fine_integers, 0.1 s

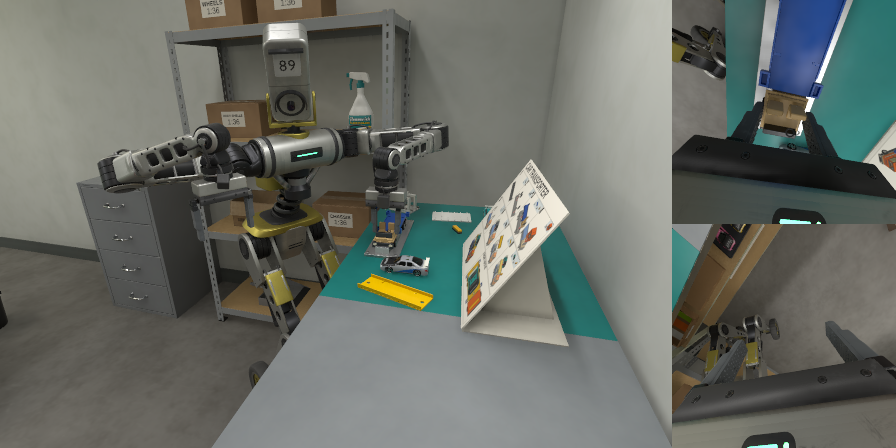R 302 -355 969, 0 0 -100, 0 -100 0, 110. L 371 94 864, 0 0 -100, 83 56 0, 55. Base. Camera 1128 -631 1294, -76 54 -37, 60 80 -4
30188,-35455,96870,31404,21,1,11000,37061,9443,86381,14729,27745,0,5517,0,0,0

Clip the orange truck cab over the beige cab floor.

30180,-35459,96857,31407,20,1,11000,37089,9747,88281,14877,27731,103,5517,0,-1,-4
